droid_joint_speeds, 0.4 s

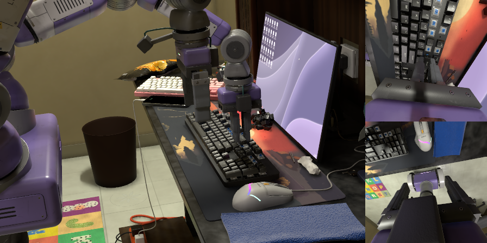R joints -30 30 -14 106 -16 51 28, 429 -70 226, 0 0 -100, 0 -100 0, 94. L joints 6 63 8 69 -35 53 -69, 578 166 53, 0 0 -100, 100 1 0, 15. Torso joints 204. Camera 221 -1168 608, 15 93 -35, 98 -19 -8

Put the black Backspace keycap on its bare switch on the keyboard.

[0.00, 0.00, 0.00, 0.00, 0.00, 0.00, 0.00, 0.00, 0.01, 0.02, -0.01, 0.00, -0.01, -0.02, 0.00, 0.73, 0.000]
